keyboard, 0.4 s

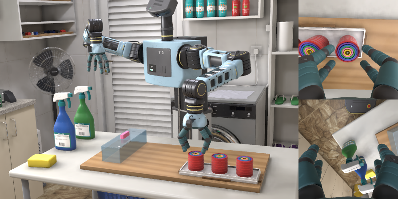R -269 246 1923, 0 100 0, 61 0 -79, 112, tips 19 -66 131, 19 66 131, -19 66 131, -19 -66 131. L 150 473 1330, 0 100 -1, -93 0 37, 52, tips 19 34 130, 19 -34 131, -19 -36 131, -19 35 131. Base. Camera 1414, -1 21 98, 100 4 0

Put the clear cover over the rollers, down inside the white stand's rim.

L> a67 r15 w58 z5 thumb 0 0 1 index 0 1 0 middle 0 2 0 ring 0 -1 0
